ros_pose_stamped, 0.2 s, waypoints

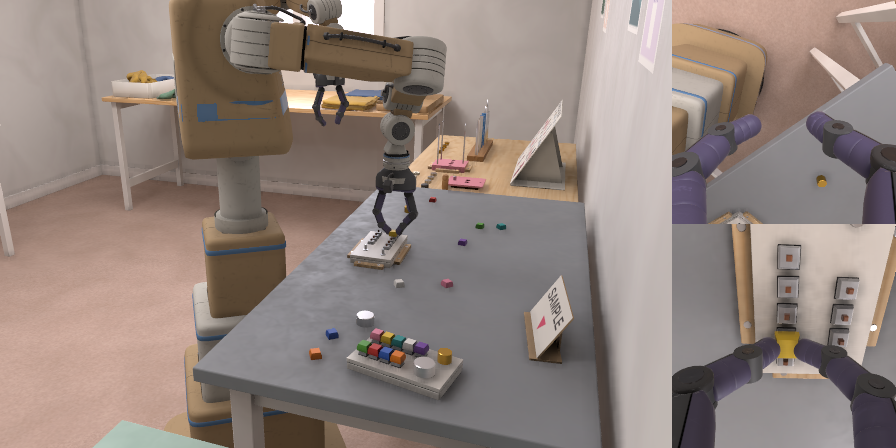R 339 -138 887, 0 0 -100, -81 59 0, 9, tips 0 -11 145, 0 15 146. L 306 321 1062, 0 1 -100, 94 33 0, 32, tips 0 24 147, 0 -24 147. Base. Camera -132 -1377 1378, 24 91 -34, 97 -26 -1
right_pose: {position: {x: 0.3386, y: -0.1381, z: 0.8867}, orientation: {x: -0.455, y: 0.890, z: 0.000, w: 0.001}}
right_gripper: {position: 0.0088}
right_thumb: {thumb_x: 0.0000, thumb_y: -0.0108, thumb_z: 0.1450}
right_index: {index_x: 0.0000, index_y: 0.0145, index_z: 0.1461}
left_pose: {position: {x: 0.3057, y: 0.3208, z: 1.0619}, orientation: {x: -0.579, y: -0.816, z: -0.002, w: 0.002}}
left_gripper: {position: 0.0316}
left_thumb: {thumb_x: 0.0000, thumb_y: 0.0242, thumb_z: 0.1465}
left_index: {index_x: 0.0000, index_y: -0.0240, index_z: 0.1470}
base: {forward: 0.0000, left: 0.0000, turn_left: 0.000}

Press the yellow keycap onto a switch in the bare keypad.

right_pose: {position: {x: 0.3384, y: -0.1374, z: 0.8795}, orientation: {x: -0.465, y: 0.885, z: 0.000, w: -0.002}}
right_gripper: {position: 0.0000}
right_thumb: {thumb_x: 0.0000, thumb_y: 0.0145, thumb_z: 0.1292}
right_index: {index_x: 0.0000, index_y: -0.0264, index_z: 0.1192}
left_pose: {position: {x: 0.3050, y: 0.3205, z: 1.0614}, orientation: {x: -0.579, y: -0.815, z: -0.004, w: 0.002}}
left_gripper: {position: 0.0319}
base: {forward: 0.0000, left: 0.0000, turn_left: 0.001}
